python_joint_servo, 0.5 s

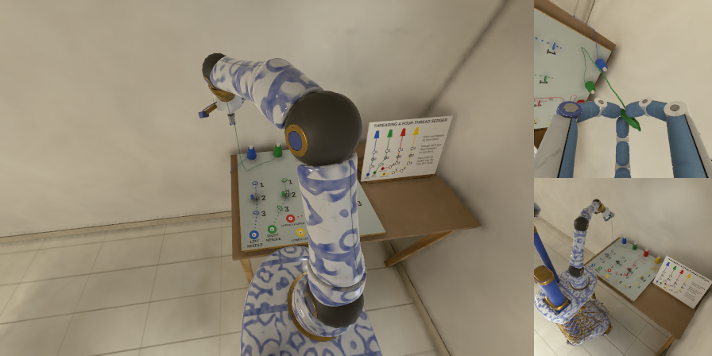R joints -14 22 15 81 -30 46 39, 651 198 1175, 61 -1 -79, 79 4 61, 10, tips 0 -12 132, 11 6 132, -12 6 132. Torso joints 552. Base. Head -6 51. Camera 15 143 1570, 62 -7 -78, -11 -99 0
arm.servo_j([-0.244, 0.388, 0.256, 1.419, -0.528, 0.808, 0.681])
arm.gripper.move(0.010)
arm.move_thumb(0.000, -0.012, 0.132)
arm.move_index(0.011, 0.006, 0.132)
arm.move_middle(-0.012, 0.006, 0.132)
torso.move(0.552)
base.move(0.000, 0.000, 0.000)
head.move(-0.113, 0.897)

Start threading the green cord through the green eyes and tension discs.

arm.servo_j([-0.163, 0.371, 0.264, 1.556, -0.534, 0.766, 0.480])
arm.gripper.move(0.007)
arm.move_index(0.010, 0.006, 0.131)
arm.move_middle(-0.010, 0.006, 0.131)
head.move(-0.111, 0.897)
